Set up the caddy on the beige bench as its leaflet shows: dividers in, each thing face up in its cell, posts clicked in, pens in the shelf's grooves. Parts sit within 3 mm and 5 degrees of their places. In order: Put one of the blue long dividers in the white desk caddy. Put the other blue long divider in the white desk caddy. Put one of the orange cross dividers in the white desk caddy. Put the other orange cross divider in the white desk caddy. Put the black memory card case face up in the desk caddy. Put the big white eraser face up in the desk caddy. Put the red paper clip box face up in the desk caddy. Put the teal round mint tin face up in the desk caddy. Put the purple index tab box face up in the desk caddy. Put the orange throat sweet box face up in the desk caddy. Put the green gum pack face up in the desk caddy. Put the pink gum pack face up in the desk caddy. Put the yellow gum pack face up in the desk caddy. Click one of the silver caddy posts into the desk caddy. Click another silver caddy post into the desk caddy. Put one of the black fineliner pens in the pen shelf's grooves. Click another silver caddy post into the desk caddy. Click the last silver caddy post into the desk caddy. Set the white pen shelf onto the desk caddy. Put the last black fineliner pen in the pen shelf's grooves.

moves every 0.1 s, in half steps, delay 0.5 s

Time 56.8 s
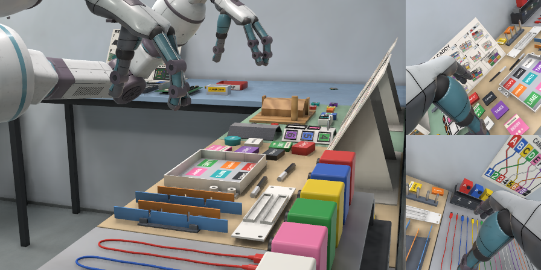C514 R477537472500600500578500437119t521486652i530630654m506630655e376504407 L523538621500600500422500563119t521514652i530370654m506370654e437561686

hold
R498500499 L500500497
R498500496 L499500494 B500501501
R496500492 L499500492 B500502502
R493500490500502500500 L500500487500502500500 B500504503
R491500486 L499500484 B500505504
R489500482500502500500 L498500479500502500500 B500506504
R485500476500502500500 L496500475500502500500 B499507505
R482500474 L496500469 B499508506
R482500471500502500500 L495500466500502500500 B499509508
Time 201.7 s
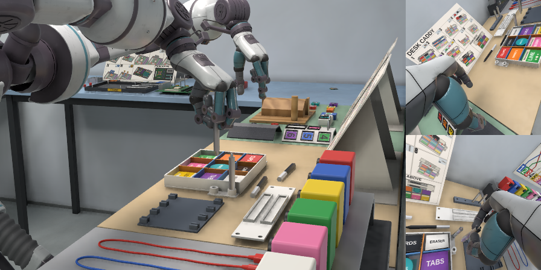C514 R504570534502600498564497423000t524543633i528570635m509555579e422496462 L534565647500600500444500583050t521490653i521394655m509446593e451532756

hold
hold
R500506497497500500500
R500510497493500500500
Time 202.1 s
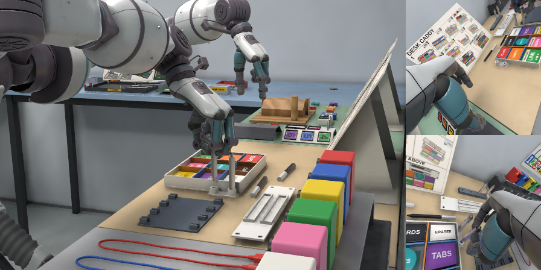C514 R504582535501600498564498423000t524543633i528570635m509555579e426503461 L534565647500600500444500583050t521490653i521394655m509446593e451532756

R500516497
R500516500
R500514500
R500512500
hold
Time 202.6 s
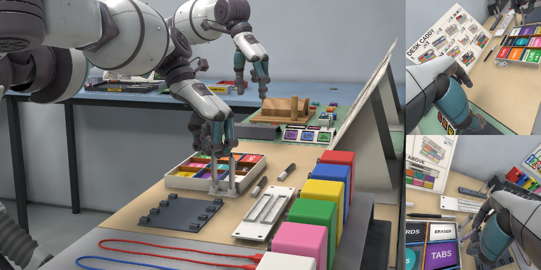C514 R504583535501600497564497423000t524543633i528570635m509555579e426503461 L534565647500600500444500583050t521490653i521394655m509446593e451532756

R500504500
hold
hold
Rt502511496i501489495m500501499
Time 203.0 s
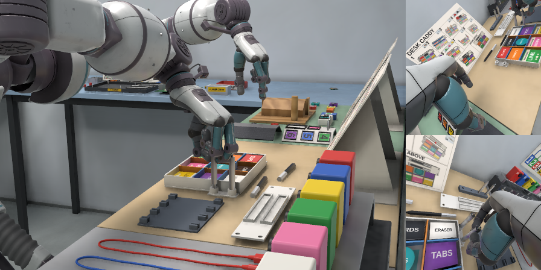C514 R504586534502600495564495423000t524543633i528570635m509555579e428505462 L534565647500600500444500583050t521490653i521394655m509446593e451532756

R500502500t502512495i501488494
hold
R500504500t503513495i503487493
R500508500
R498514499e502500501
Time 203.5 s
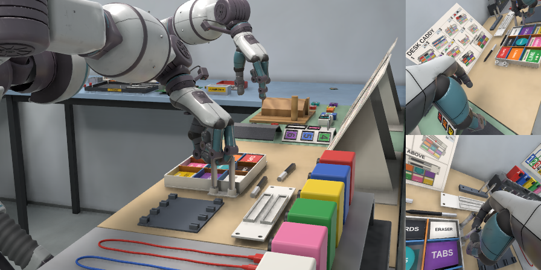C514 R504587534502600495564495423000t524543633i528570635m509555579e428505462 L534565647500600500444500583050t521490653i521394655m509446593e451532756

R498518499
R500524500
hold
Rt501512495
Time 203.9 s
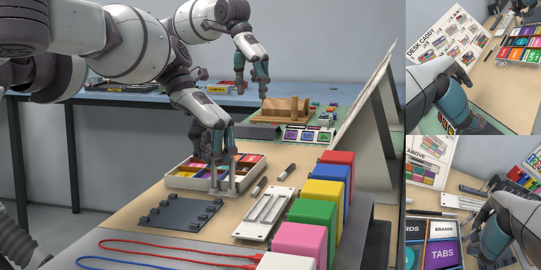C514 R504587534502600495564495423000t524543633i528570635m509556579e428506462 L534565647500600500444500583050t521490653i521394655m509446593e451532756

hold
hold
R502512501
R502504501
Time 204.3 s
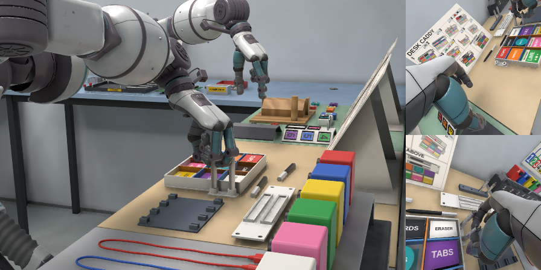C514 R503588534503600495564494423000t524543632i530570635m509556579e428505462 L533565647500600500444500583050t521490653i521394655m509446593e451532756

R502494501
R502488501
R502488501
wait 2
R499494502500500500500
hold
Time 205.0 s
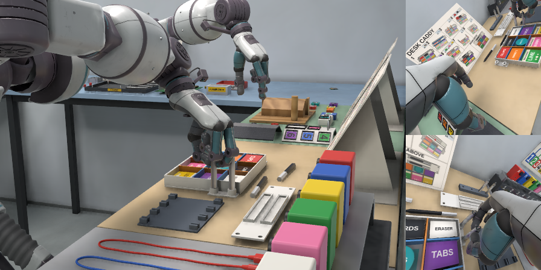C514 R504587534502600495564495423000t524543632i530570635m509556579e428505462 L534565647500600500444500583050t521490653i521394655m509446593e451532756

Li500499500
Lt500505501i500493501
R498496499 Lt500514501i500485500
Lt500519499i500484499
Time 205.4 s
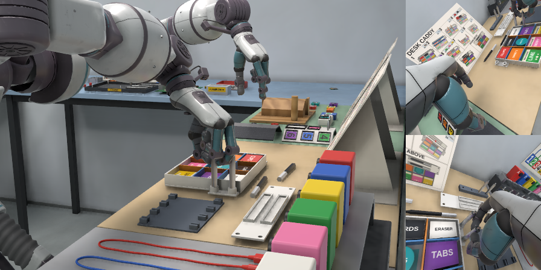C514 R504587534502600495564495423000t524543633i530570636m509556579e428505462 L534565647500600500444500583050t521490653i521394655m509446593e451532756

Lt500518497i500484497
Lt500511498
hold
Li501498500
hold
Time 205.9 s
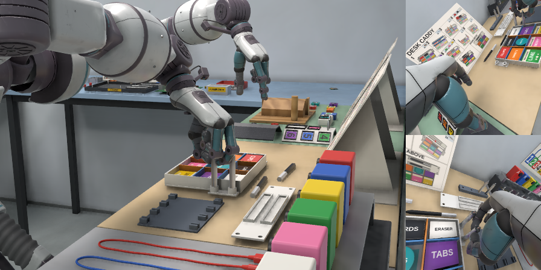C514 R504587534502600495563495423000t524543633i530570636m509556579e428505462 L534565647500600500444500583064t521499654i521383655m509446593e451532756

hold
Rt501507497i500493496 Lt500492501i500511502
Rt500501500i500499500 Lt500488501i499512502
Rt500499500i500501500 Lt500486501
Lt500488500i500507500
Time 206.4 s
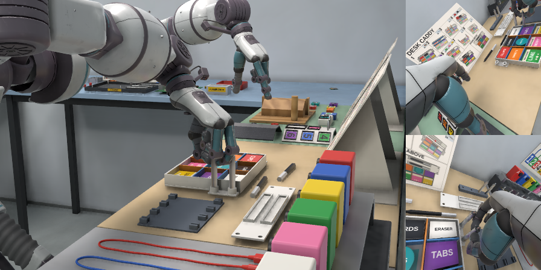C514 R504587534502600495563495423000t524543633i530570636m509556579e428505462 L534565647500600500444500583085t521514652i521370652m509446593e451532756

Rt500499499i500501499 Lt500489500i500508500
Rt500499499i500501499 Lt500489500i500510500
Rt500495500i500505499m500500501 Lt500490497i500510499
Rt500492500i498511499m500499506 Lt501489490i500511493
